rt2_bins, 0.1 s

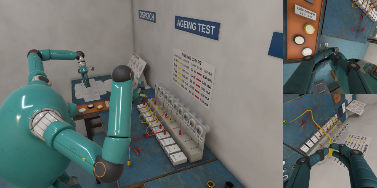R 418 -307 426, 55 48 -68, 44 53 73, 6, tips 0 -11 144, 12 12 146, -12 12 146. L 360 395 230, -2 -51 -86, -3 -86 51, 0, tips 0 5 144, 12 -3 146, -12 -3 146. Base. Camera 36 -984 824, 44 78 -45, 86 -51 -3

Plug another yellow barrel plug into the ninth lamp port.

0 140 127 114 142 129 108 255 128 128 128 128 128 128 128 128 128 128 128 128 128 128 128 254 128 128 128 128 128 128 128 128 128 128 128 128
